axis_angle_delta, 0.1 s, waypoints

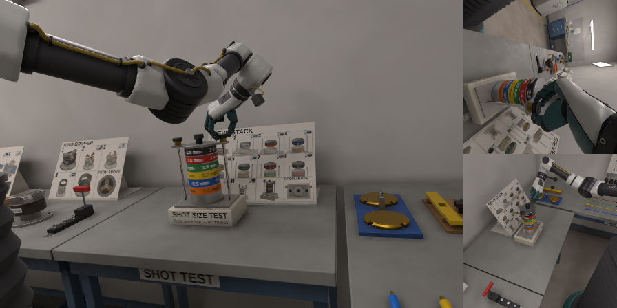R 506 -541 276, 56 4 -83, -6 100 1, 22, tips 15 28 124, 24 65 125, 5 64 125, -10 40 61, -21 40 55. Base. Camera -421 -513 367, 98 -5 -17, -7 -99 -11

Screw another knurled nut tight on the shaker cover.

position: -0.2 0.0 -0.2; rotation: -0.52 0.86 -0.03 0.1; gripper: 0.8; thumb: 0.3 3.0 -1.2; index: -0.3 -1.6 -0.6; middle: 0.0 -1.2 -0.5; ring: 0.0 0.0 -0.2; little: 0.0 0.0 -0.1
base: 0.0 0.0 0.0
